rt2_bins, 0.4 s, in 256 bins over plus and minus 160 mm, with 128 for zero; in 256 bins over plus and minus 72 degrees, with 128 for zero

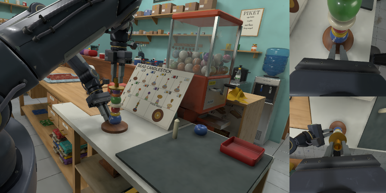R 515 85 221, 0 0 -100, 24 -97 0, 27. L 505 131 34, 14 -64 -76, -98 -21 0, 13. Base. Camera 103 -543 355, 66 71 -26, 75 -66 9

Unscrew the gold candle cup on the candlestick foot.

0 128 128 128 128 128 127 157 128 128 128 128 128 128 226 128 128 128
